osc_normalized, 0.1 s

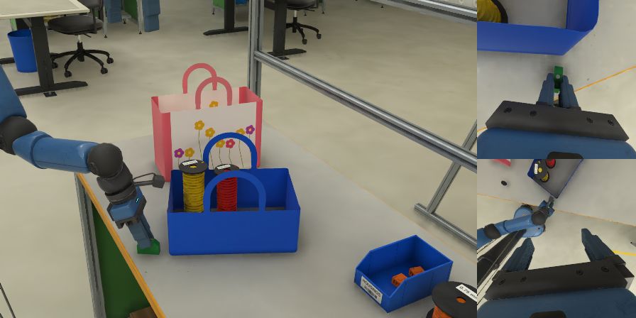R 659 45 1481, 1 0 -100, 92 -40 0, 94. L 633 81 956, 33 8 -94, 22 -97 0, 15. Camera 1121 -848 1700, -24 86 -46, 96 28 2

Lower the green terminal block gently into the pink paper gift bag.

[0.000, 0.000, 0.000, 0.000, 0.000, 0.000, -1.00, -0.037, 0.018, 0.051, 0.000, 0.000, 0.000, 0.99]
